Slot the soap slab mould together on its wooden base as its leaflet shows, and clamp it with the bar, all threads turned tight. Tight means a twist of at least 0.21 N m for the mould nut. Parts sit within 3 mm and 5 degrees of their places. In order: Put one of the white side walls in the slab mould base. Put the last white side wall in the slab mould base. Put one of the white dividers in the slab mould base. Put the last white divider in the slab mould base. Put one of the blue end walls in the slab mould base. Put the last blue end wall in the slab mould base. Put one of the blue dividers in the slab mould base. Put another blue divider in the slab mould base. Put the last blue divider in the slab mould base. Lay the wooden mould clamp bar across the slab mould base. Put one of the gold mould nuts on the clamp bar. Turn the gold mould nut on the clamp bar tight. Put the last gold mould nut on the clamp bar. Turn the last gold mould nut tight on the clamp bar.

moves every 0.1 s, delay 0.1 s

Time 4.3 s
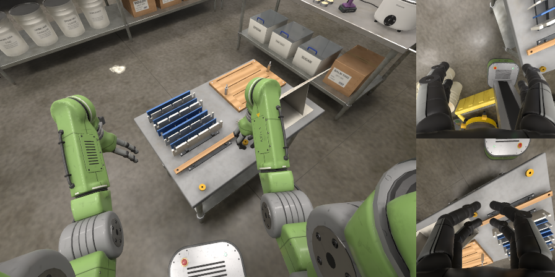C557 R537657349500600500401500484015t518484646i518515647m482515646r482485646e544617277 L415657332500600500599500516126t518574647i518426647m482426647r482574647e441614261 E491557

L499500500 B498547431
B498550426
B498553423
B498553422
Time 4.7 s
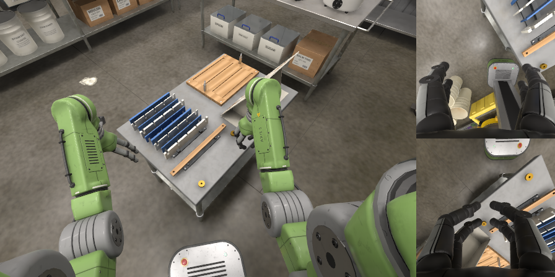C557 R537657349500600500401500484015t518484646i518515647m482515646r482485646e545617278 L416657332500600500599500516126t518574647i518426647m482426647r482574647e442614261 E491557

B499553422
B499552423
B498549428
B498546433
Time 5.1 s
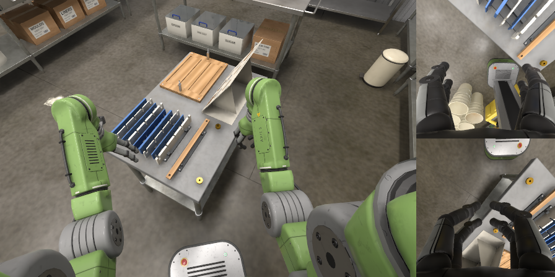C556 R537657349500600500401500484015t518484646i518515647m482515646r482485646e546617278 L416657333500600500599500516126t518574647i518426647m482426647r482574647e442614262 E491557

B498542439
B498536447
B498529456
B498523466
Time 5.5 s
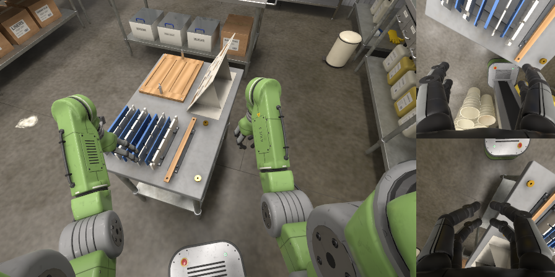C557 R538657349500600500401500484015t518484646i518515647m482515646r482485646e546617276 L416657333500600500599500516126t518574647i518426647m482426647r482574647e442614262 E491557

B499516477
B499508488
B500503496
B500503499
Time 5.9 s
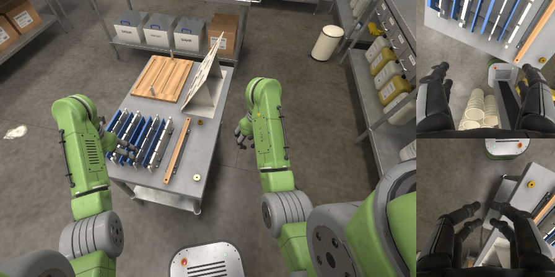C557 R538657349500600500401500484015t518484646i518515647m482515646r482485646e546617276 L417657332500600500599500516126t518574647i518426647m482426647r482574647e442614262 E491557

B501506497
B501510495
B501515494
B501519493
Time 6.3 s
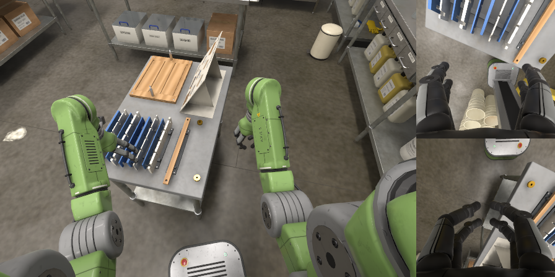C557 R537657349500600500401500484015t518484646i518515647m482515646r482485646e543617275 L415657332500600500599500516126t518574647i518426647m482426647r482574647e439614262 E491557

B502522491
B503524490
B503528488
B503531486
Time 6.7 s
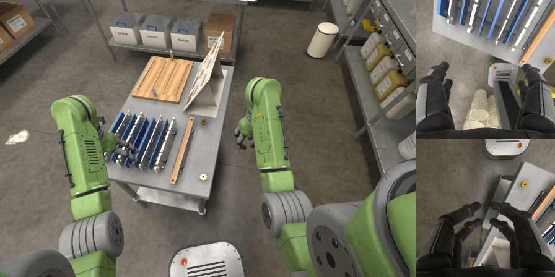C557 R537657349500600500401500484015t518484646i518515647m482515646r482485646e544617276 L416657332500600500599500516126t518574647i518426647m482426647r482574647e440614262 E491557

B504534485
B504537484
B504541483
B504543481
